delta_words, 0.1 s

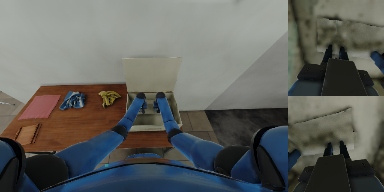R 131 835 452, 0 100 0, 100 0 4, 26. L -23 831 444, 1 100 1, 100 -1 4, 26. Base. Camera 874, 0 80 60, 100 0 0

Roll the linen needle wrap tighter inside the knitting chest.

R down 3 tipaway 0 open 1 L down 2 tipaway 0 open 1 B500500500
